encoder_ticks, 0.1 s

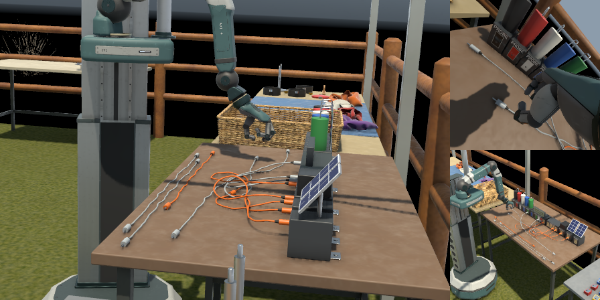R joints -71 63 110 -30 2, 212 493 70, -2 1 -100, 35 94 0, 10, tips 18 29 106, 17 65 108, 7 43 74. Torso joints 839. Base. Camera 2352 84 498, -97 13 -21, 13 99 4
1240,2763,3296,1712,2071,10,18,29,106,17,65,108,7,43,74,839,0,0,2048

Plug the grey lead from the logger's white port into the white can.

1239,2814,3270,1687,2075,10,18,29,106,17,65,108,7,44,73,839,0,0,2048
